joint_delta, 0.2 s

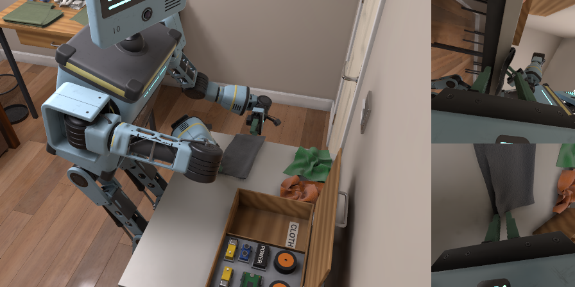R joints 103 0 -120 120 39 -91 41, 342 21 25, 54 1 -84, 84 1 54, 14. L joints 34 26 0 62 113 -101 -16, 422 259 -3, 1 -100 0, -1 0 100, 52. Torso joints 436. Base. Camera 643 -932 1096, -22 69 -69, 96 29 -2

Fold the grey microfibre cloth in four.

R510506513509533513493500 L497497500507499505503500
